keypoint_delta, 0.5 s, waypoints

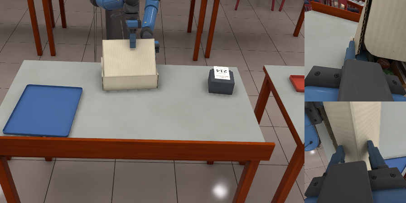R -59 846 1491, 3 98 -20, 16 -21 -96, 54. L 51 926 1493, 17 8 -98, -99 -1 -17, 6. Base. Camera 1045, 3 63 78, 100 -5 0

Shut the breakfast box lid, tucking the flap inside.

R497511508507498460504488485 L501500499481501497519502504 B500500500
